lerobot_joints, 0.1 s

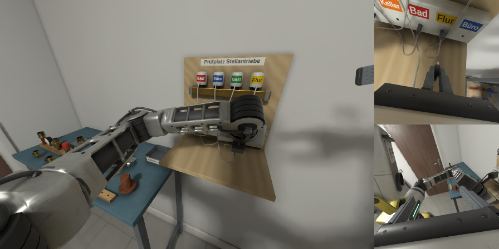R joints 75 31 -20 107 -49 83 -8, 310 -64 343, -28 93 -25, 96 25 -13, 110. L joints 88 29 -75 109 -126 101 81, 514 101 92, 61 11 -79, 17 -99 0, 12. Torso joints 434. Base. Camera 118 50 341, 77 49 -41, 54 -84 0
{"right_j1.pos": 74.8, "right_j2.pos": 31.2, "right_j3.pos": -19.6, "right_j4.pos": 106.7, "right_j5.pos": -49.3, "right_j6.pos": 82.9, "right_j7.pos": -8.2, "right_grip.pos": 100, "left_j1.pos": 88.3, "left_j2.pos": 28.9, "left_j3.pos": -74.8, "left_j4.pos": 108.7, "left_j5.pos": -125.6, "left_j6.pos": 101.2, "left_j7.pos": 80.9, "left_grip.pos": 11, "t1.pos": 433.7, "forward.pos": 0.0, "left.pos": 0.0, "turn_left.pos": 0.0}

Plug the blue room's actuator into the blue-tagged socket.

{"right_j1.pos": 74.8, "right_j2.pos": 31.2, "right_j3.pos": -19.6, "right_j4.pos": 106.7, "right_j5.pos": -49.3, "right_j6.pos": 82.9, "right_j7.pos": -8.2, "right_grip.pos": 100, "left_j1.pos": 88.7, "left_j2.pos": 21.0, "left_j3.pos": -76.2, "left_j4.pos": 101.2, "left_j5.pos": -127.5, "left_j6.pos": 100.4, "left_j7.pos": 81.6, "left_grip.pos": 0, "t1.pos": 433.7, "forward.pos": 0.2, "left.pos": 0.0, "turn_left.pos": 0.0}
